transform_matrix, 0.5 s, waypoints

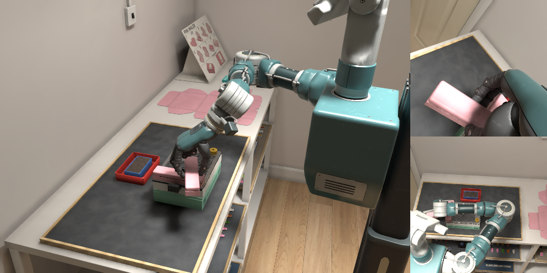R 398 75 168, 0 0 -100, 89 45 0, 31, tips 15 24 124, 24 70 125, 6 70 125, -10 42 56, -22 41 51. Base. Camera 20 855 743, 35 -81 -48, -91 -41 2
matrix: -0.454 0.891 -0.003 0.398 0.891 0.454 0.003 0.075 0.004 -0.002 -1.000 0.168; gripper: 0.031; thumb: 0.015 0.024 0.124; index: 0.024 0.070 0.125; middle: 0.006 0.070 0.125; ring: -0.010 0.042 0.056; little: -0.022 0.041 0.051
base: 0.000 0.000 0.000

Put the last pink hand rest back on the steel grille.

matrix: -0.886 0.464 -0.013 0.440 0.464 0.886 -0.008 -0.035 0.008 -0.013 -1.000 0.167; gripper: 0.016; thumb: 0.017 0.046 0.118; index: 0.023 0.059 0.123; middle: 0.005 0.059 0.121; ring: -0.010 0.043 0.056; little: -0.021 0.041 0.051
